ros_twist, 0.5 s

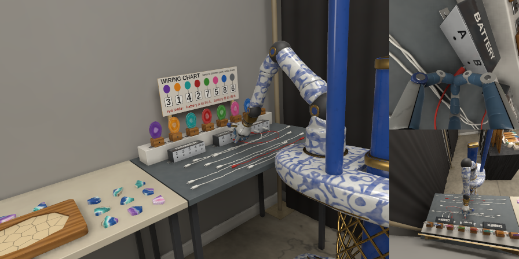R 631 -55 846, 62 -2 -78, 36 -88 31, 0, tips 0 -8 134, 5 4 130, -7 7 134. Base. Camera -491 943 1347, 81 -52 -26, -56 -82 -11

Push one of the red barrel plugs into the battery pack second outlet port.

twist: {linear: {x: 0.033, y: 0.000, z: -0.001}, angular: {x: 0.00, y: 0.00, z: 0.00}}
gripper: {position: 0.005}
thumb: {thumb_x: 0.000, thumb_y: 0.000, thumb_z: 0.000}
index: {index_x: 0.000, index_y: 0.000, index_z: 0.000}
middle: {middle_x: 0.000, middle_y: 0.000, middle_z: 0.000}
cmd_vel: {linear: {x: 0.000, y: 0.000}, angular: {z: 0.000}}
